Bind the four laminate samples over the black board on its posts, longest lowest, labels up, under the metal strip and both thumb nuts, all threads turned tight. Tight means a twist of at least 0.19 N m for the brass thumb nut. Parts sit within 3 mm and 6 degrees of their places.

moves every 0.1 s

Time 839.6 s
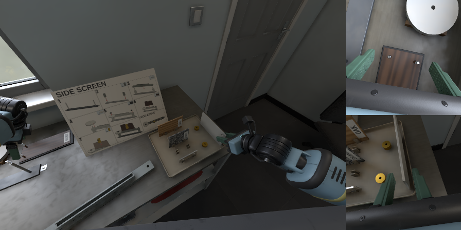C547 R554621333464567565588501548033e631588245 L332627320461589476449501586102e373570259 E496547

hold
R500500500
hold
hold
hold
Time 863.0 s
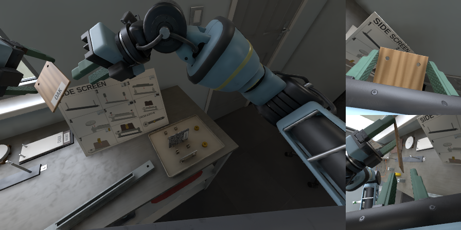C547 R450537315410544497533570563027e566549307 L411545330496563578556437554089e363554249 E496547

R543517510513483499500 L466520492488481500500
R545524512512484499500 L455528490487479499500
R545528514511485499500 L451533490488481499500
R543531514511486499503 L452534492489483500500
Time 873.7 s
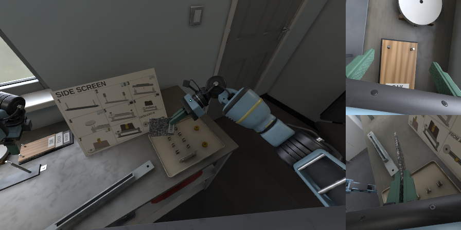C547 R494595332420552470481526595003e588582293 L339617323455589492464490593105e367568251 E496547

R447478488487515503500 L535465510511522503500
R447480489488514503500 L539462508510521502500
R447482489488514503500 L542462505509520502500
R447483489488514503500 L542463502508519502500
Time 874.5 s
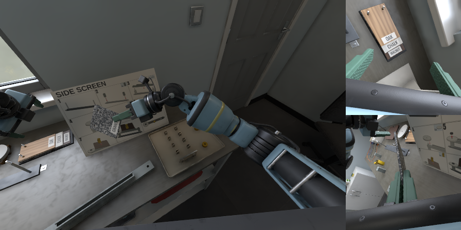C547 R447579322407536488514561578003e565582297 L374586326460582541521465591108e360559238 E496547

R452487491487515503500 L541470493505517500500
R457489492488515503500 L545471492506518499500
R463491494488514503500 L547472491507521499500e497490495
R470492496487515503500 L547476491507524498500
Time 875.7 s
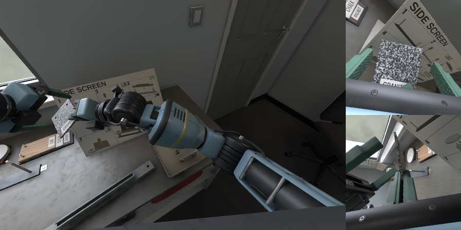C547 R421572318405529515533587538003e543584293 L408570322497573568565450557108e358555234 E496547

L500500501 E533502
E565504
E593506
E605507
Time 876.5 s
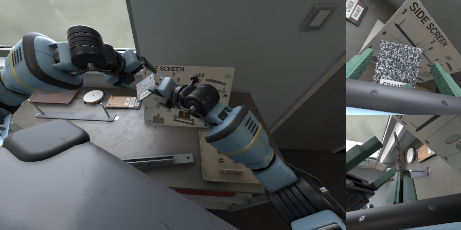C549 R480571347428529563548586515003e570584261 L471570357533573559585450514108e382555310 E528549

hold
hold
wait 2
L499504503
L499508506
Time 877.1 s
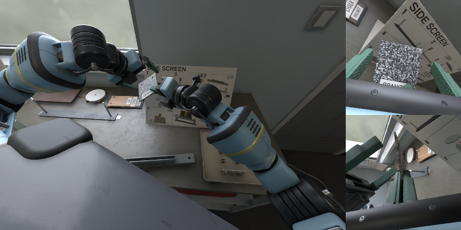C549 R481571347428529563548586515003e570584261 L472570358534573559586450513108e382555311 E529549

L501511508
L503512508
L503509507
R500500500 L503506505
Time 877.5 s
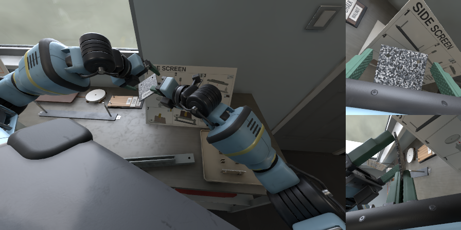C549 R481572347428529563548586514003e570584260 L473575361534574559586450513108e383557311 E529549

L502504502
hold
hold
L500499500501500500468
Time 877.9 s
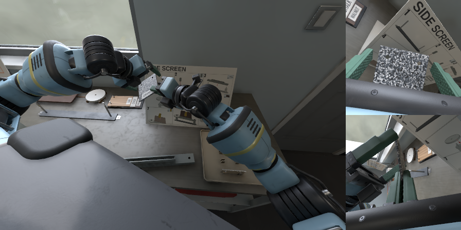C549 R481572347428529563548586515003e570584260 L474576362534573559586450513108e384557311 E529549

hold
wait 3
L500500500
hold
hold
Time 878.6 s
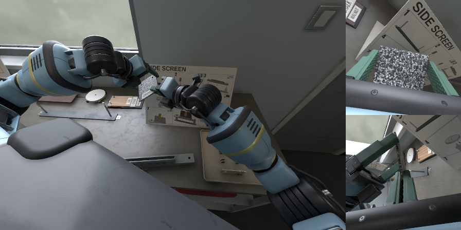C549 R481572347428529563548586515003e570584260 L474576362534573559586450513089e383557311 E529549

R500500500500501500523
hold
hold
hold
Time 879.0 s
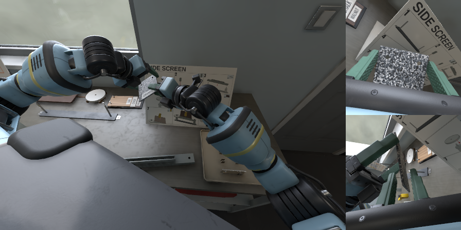C549 R481571347429529564548586514026e570584260 L474576362534573559586450513089e383557311 E529549

R502499498
R507498494
R513495488
R518492484
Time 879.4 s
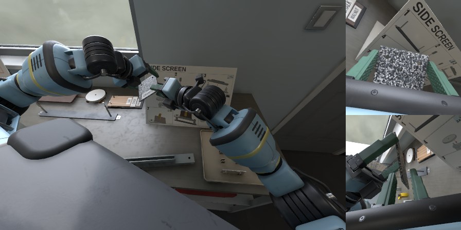C549 R484570344429529564548586514026e573585259 L474576362534573559586450513089e383557311 E529549

R519492484e522501492 L496501501499498501500
R515494487 L489504503497493501500
R509496491 L477508508495486502500
R503498496 L464514513494480504500
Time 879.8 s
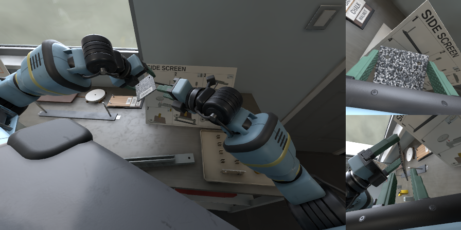C549 R491567338429529564548586514026e580585256 L468577363526576560584452524089e383557311 E529549

L457519518492477505500
L454522521492476504500e497496497
L456525523492477504500e498498498
L458526524493479505500
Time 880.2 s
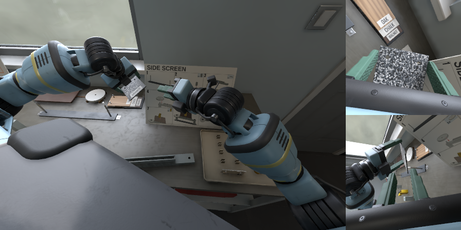C549 R491567338429529564548586514026e580585256 L450587372501584555573462557089e381556309 E529549

L462527525492480505500
L466528525492480504500
L468529525493480505500
L470532526493479505500
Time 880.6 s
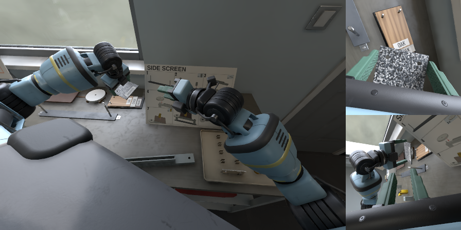C549 R491568338429529564548586514026e580585256 L434599383480589541554475580089e386561312 E529549

L472534527492478506500
L474535526491477506500
L478534522491477506500
L482531516492478507500
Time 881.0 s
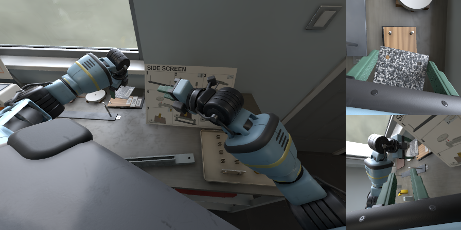C549 R491568338429529564548586514026e580585256 L422614394461590519524490597089e400568320 E529549

L485525511493482506500
L488519506495487504500
L492513502498493502500
L497506501500498501500
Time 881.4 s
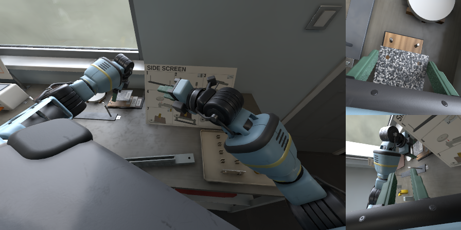C549 R491568338429529564548586514026e580585256 L416623397453588503504499600089e412570325 E529549

hold
L501500500500500500500
hold
L498500500
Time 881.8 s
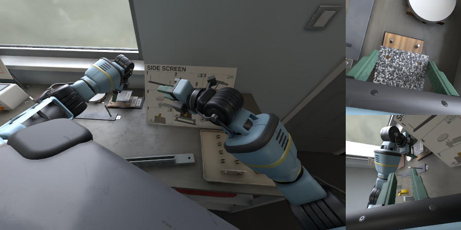C549 R491568338429529564548586514026e580585256 L416624397453588503503499600089e413570325 E529549

L492501500499500500500
L485502500
L479503500499499499500
L479504500
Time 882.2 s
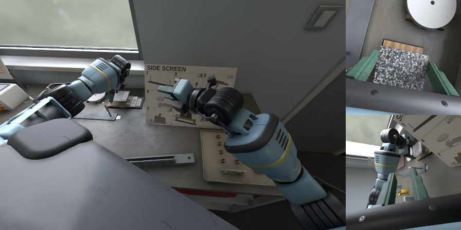C549 R491568338429529564548586514026e580585256 L410625397453588501503500600089e411570324 E529549

L488505500
L497505500
hold
hold
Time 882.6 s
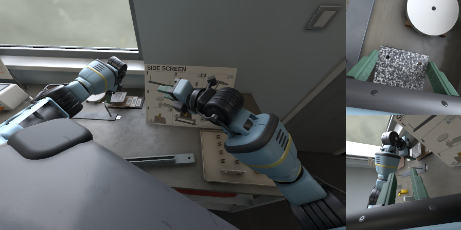C549 R491568338429529564548586514026e580585256 L407626397453589501503500600089e410570324 E529549

hold
L500501499
L500503499
L500504499
L500505499
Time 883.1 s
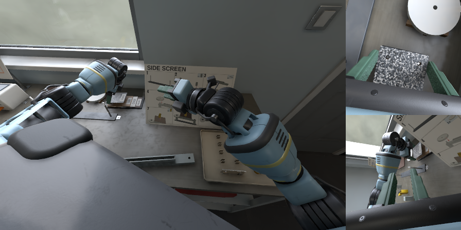C549 R491568338429529564548586514026e580585256 L407628397453589501503500600089e409571323 E529549

L500506500
L500506500
L500505500
L500505500
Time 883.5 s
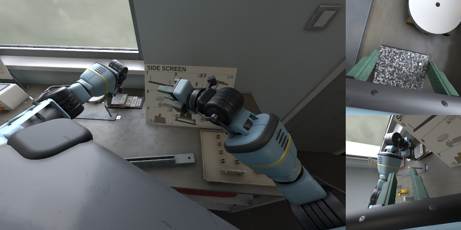C549 R491568338429529564548586514026e580585256 L407630397453589501503500600089e410571323 E529549

L500505500
L500505500
L500505500
L500505500
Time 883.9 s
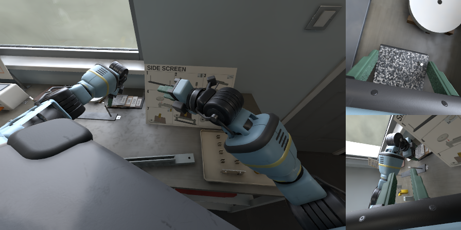C549 R491568338429529564548586514026e580585256 L407632397453588501503500600089e411572324 E529549

L500506500
L500501501500500500500
L500500500499500500500
hold
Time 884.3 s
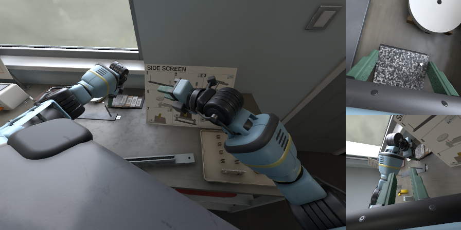C549 R491568338429529564548586514026e580585256 L407632397453588502503500600089e411572323 E529549

hold
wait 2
L500502499499500500500
L500503499499500500513
hold
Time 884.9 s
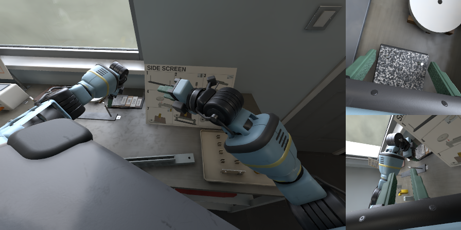C549 R491568338429529564548586514026e580585256 L407632397453588501503500600102e411572324 E529549

L500503500
hold
L500498500
L500492500
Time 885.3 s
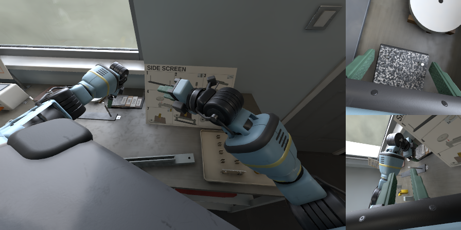C549 R491568338429529564548586514026e580585256 L407632397453588501503501600102e411572323 E529549

L500484500500501500500
L500475501500504500500
L500467502500508501500
L504462504501516502500
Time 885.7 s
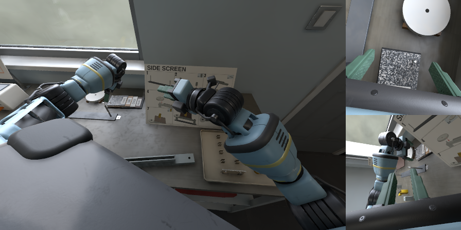C549 R491568338429529564548586514026e580585256 L407620398453588506512500599102e407569323 E529549

L508460506502524502500
L512456507502528502500
L515453508502528503500
L519451509501528503500
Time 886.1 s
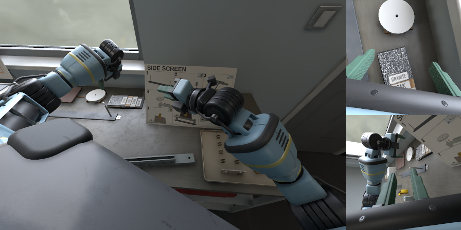C549 R491568338429529564548586514026e580585256 L413601401456585527551499586102e398562321 E529549

L523451510501528503500
L525451509502527502500
L525451509502527502500
L525452509502528503500
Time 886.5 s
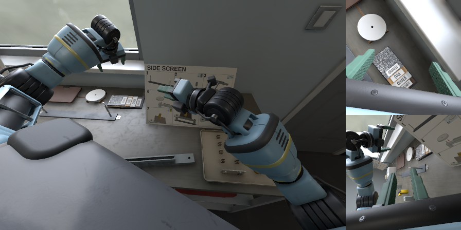C549 R491568338429529564548586514026e580585256 L424579405468583545582500558102e396555321 E529549

L525456509502528503500
L524460508502528502500
L522465507502528502500
L518471505502528502500
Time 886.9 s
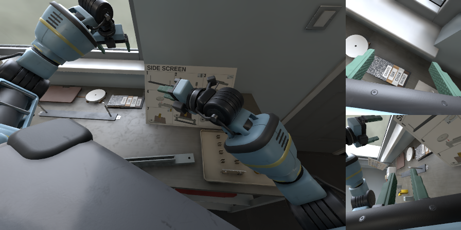C549 R491568338429529564548586514026e580585256 L434562408487581557598503518102e397550322 E529549

L514478504502527502500
L509487503502522502500
L505494501502516502500
L502499500501508501500
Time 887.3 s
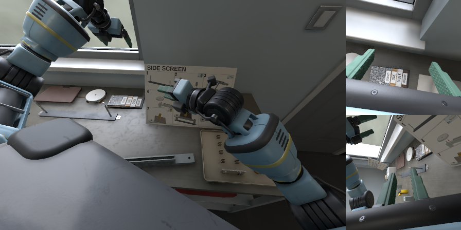C549 R491568338429529564548586514026e580585256 L438557409502579561599506489102e394548321 E529549

L501500500
hold
hold
hold
B495501493
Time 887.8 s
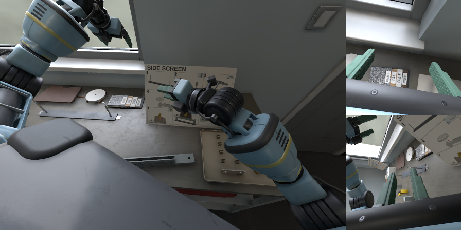C549 R491568338429529564548586514026e580585256 L438557409503579561599505489102e394548321 E529549

B488502481
B479503468
B470505456
B463507445
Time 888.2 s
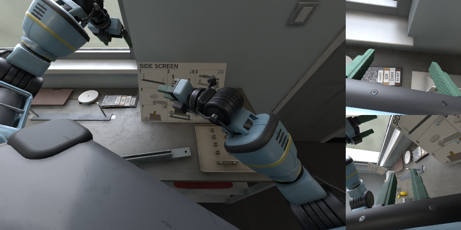C549 R491568338429529564548586514026e580585255 L438558409503579561599505489102e394548321 E529549

B458508437
B454509430
B452510426
B451511425
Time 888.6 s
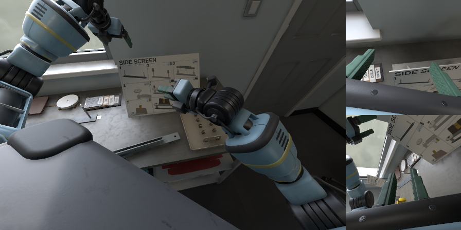C549 R491568338429529564548586514026e580585256 L438557409503579561599506489102e394548321 E528549

B451510426
B454510429
B457509434
B463507443
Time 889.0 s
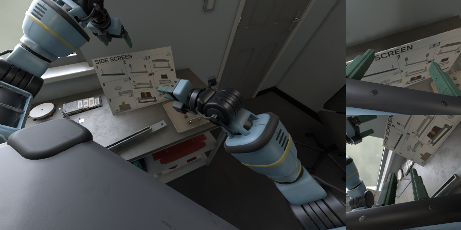C549 R491568338429529564548586514026e580585256 L438557409502579561599505489102e394549321 E528549

B469505453
B477504465
B485503477
L500501502 B494501490
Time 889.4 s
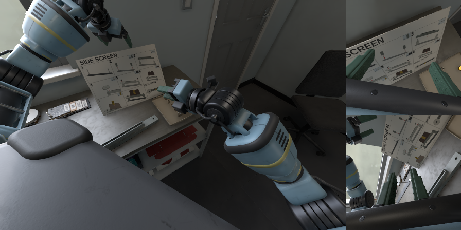C549 R491567338429529564548586514026e580585256 L438557409502579561599506489102e394549321 E528549

hold
hold
hold
hold
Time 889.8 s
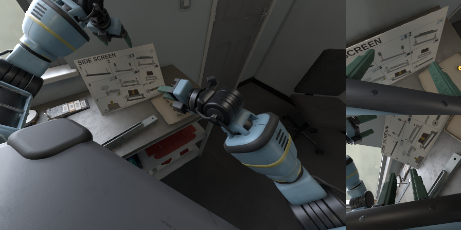C549 R491568338429529564548586514026e580585256 L438557409502579561599506489102e394548321 E528549

hold
hold
hold
R501500495495500499500 L501501499499505504500
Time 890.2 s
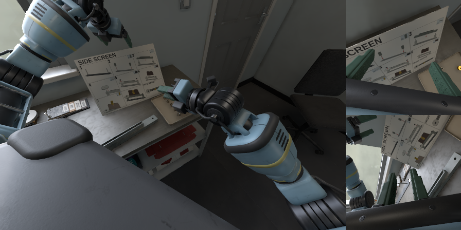C549 R491568338429529564548586514026e580585256 L438557409503579561599505489102e394548321 E529549

R501499488490500498500 L503503497498510509500
R503496475485501497500 L509506495496515514500
R504494461482501496500 L515509492495520518500
R505492454483501496500 L521514487495522519500
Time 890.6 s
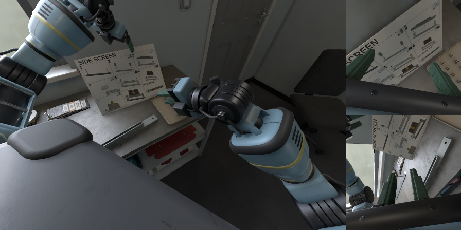C549 R492566327431545557552585496026e582582257 L441560407500583556591523467102e397548323 E529549

R504492452483501497500e510487502 L527519483495522520503
R504492453482500497500e509484504 L533522481495522520500
R504493455482500496500 L538524480495522519500
R503496467484500496500 L541528478495521519500
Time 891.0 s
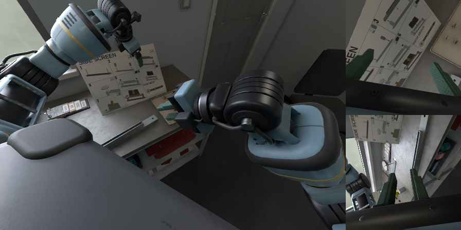C549 R494563307434561544556579475026e586576258 L455569399492585551565543437105e403550326 E529549

R501498481487500497500 L543529477495521518500
R500499492492500498500 L544530477495520518500
L544530477495519518500
L544530477495519517500
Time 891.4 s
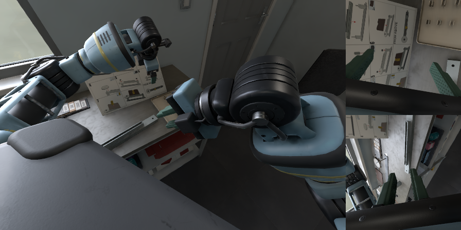C549 R494562302436568536559573466026e585573260 L474582388484586549529551419105e416554330 E529549

L544530477495519516503
L543530477496519517500e537504506
L543531477496519517503e540497506
L543531479495520517500
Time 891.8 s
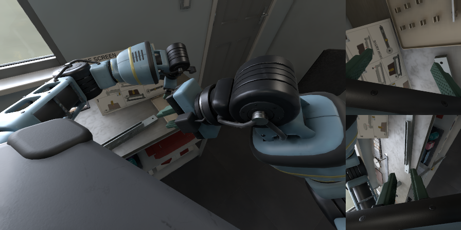C549 R494563302436568536559573466026e585573260 L493596378476584549491548413109e432555333 E529549

L541533480495521518500
L539533481495521519500e545504497
L536532483495522519500e545498496
L531529488495522519500e541502493
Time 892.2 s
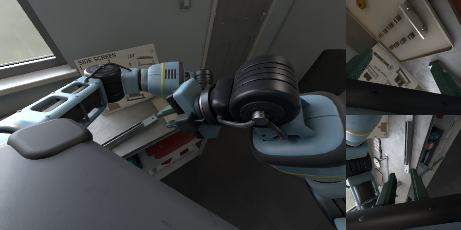C549 R494562302436568536559573466026e585573260 L510610370468580552451533419109e452556332 E529549

L526529491495521519500e536509490
L519527495495521518500e529508491
L511523499495521517500
R500500500 L505518502496517514500
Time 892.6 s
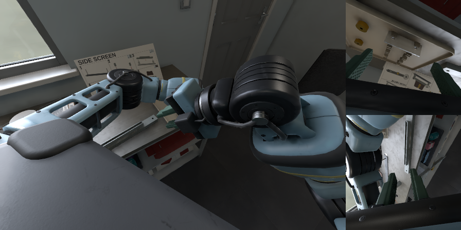C549 R494562302436568536559573466026e585573260 L518621368464574557422509438109e465559328 E529549

L501511503497511510500
L500506502499506505500
hold
hold
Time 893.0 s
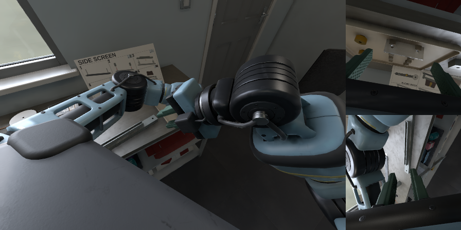C549 R494562302436568536559573466026e585573260 L519625369463572559415500447109e467560327 E529549

hold
L497506503500500501500
L494512506501500501500
L493518508
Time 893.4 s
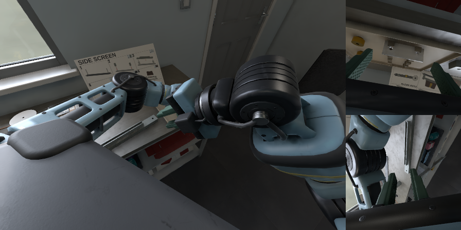C549 R494562302436568536559573466026e585573260 L518627370463571559415500447109e467561327 E529549

L493519510501500500500
L494518509
L495513507
L498506504
